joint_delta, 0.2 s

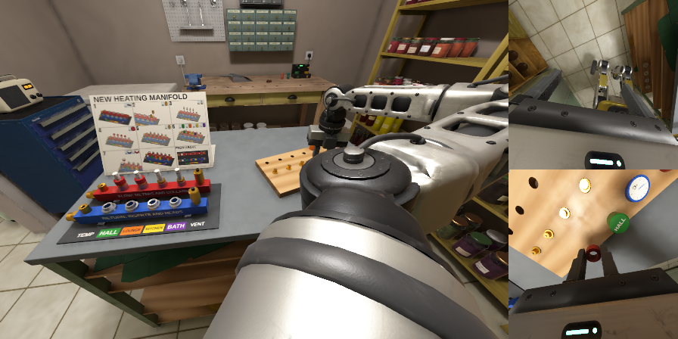R joints 76 135 -87 109 -83 80 43, 104 -592 92, 0 -1 -100, -94 -34 0, 26. L joints -7 128 38 116 136 -95 43, 305 264 318, 0 0 -100, 0 -100 0, 110. Torso joints 383. Base. Head -62 38. Camera 80 -76 428, 37 -69 -62, -88 -47 0

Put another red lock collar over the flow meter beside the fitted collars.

R480473556534517527567490 B500500500
